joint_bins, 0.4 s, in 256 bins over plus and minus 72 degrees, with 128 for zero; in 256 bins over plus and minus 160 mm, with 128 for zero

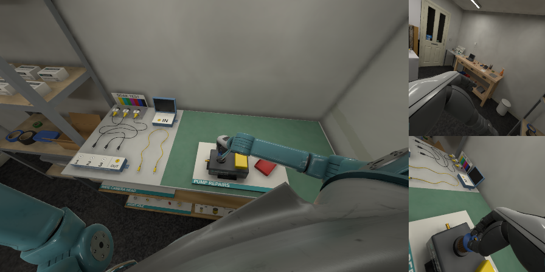R joints 7 46 -36 109 10 -60 54, 406 -284 959, 0 0 -100, 99 -11 0, 10, tips 15 34 124, 21 59 125, 4 60 125. L joints 31 -9 4 137 114 99 -100, 409 409 1358, 79 38 -48, 43 -90 0, 96, tips 15 12 123, 21 -106 124, 4 -106 125. Torso joints 521. Base. Head -26 51. Camera 87 -34 1572, 57 -28 -78, -44 -90 0

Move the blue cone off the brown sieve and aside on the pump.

125 134 134 140 131 119 133 0 127 127 128 128 128 128 128 128 128 128 128 128 128 128 128 128 255 128 128 128 128 128 128 128 128 128 128 128 128 128 128 128
